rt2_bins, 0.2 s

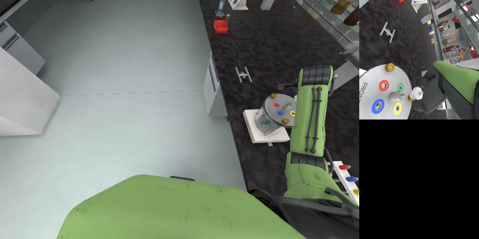R 566 -477 1111, -13 -46 -88, 95 -31 2, 16, tips 14 26 125, 15 68 125, 7 45 63, -10 44 55. Base. Camera 115 8 1589, 48 6 -87, 13 -99 0

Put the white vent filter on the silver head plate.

0 127 129 116 129 126 129 253 128 128 128 128 128 128 128 128 128 128 128 128 128 128 128
